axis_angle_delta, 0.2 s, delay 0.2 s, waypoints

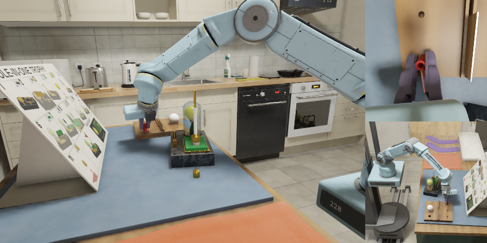R 581 -473 52, 6 -50 -86, -99 -12 1, 12. Base. Camera 669 316 279, -26 -93 -27, -96 28 -4

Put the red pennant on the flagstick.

position: -0.2 0.2 2.1; rotation: 0.64 0.28 -0.72 0.6; gripper: 0.2
base: 0.0 -0.1 0.0
